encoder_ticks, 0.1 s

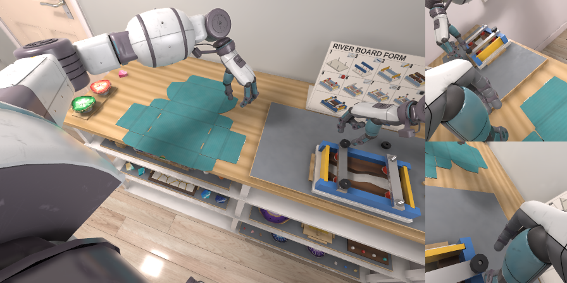R joints 56 35 -45 92 68 -69 -23, 724 -113 115, 0 0 -100, 51 86 0, 21, tips 21 29 153, 22 88 155, 9 54 92. L joints 67 57 -62 92 105 -72 -64, 641 280 146, 0 0 -100, 0 100 0, 34, tips 21 -31 154, 30 -85 155, 5 -85 155. Torso joints 556. Base. Camera 106 40 676, 49 32 -81, 55 -84 0
2680,2449,1533,3091,2825,1263,1791,21,21,29,153,22,88,155,9,54,92,2809,2694,1344,3099,3248,1227,1320,34,21,-31,154,30,-85,155,5,-85,155,556,0,0,2048

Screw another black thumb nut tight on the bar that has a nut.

2665,2474,1524,3138,2824,1271,1819,22,22,28,154,22,87,155,9,54,93,2809,2694,1343,3097,3248,1227,1319,34,21,-30,154,30,-85,155,5,-85,155,556,0,0,2048
